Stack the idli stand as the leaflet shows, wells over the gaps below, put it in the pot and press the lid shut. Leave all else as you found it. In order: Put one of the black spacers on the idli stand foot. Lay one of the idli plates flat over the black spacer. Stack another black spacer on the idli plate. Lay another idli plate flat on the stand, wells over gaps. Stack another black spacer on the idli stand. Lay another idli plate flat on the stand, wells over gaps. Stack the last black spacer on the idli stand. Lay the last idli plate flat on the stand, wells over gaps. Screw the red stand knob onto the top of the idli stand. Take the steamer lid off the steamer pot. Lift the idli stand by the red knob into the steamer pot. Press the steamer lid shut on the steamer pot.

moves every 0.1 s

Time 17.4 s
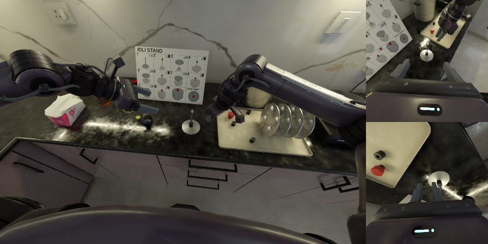C551 R537619351483596522419499441025e605553290 L475585342570564531541500409090e376537262 E506552

R554476496492518494500e509460491
R554477497493518494500e508463489
R553479497495518495500e506465487 Le501501504
R553482498496518496500e506466485
R553484499497517498500e505471485
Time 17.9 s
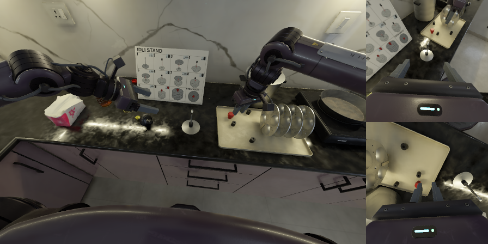C551 R566608350499599513404502472025e611533282 L474585342570564531541500409090e376537262 E506552

R554485500498516498500e504476486
R554488500499516499500e504478485
R554489501500515500500e503481486
R552490501501513500500e504491490
R548492501501512500500e506499491
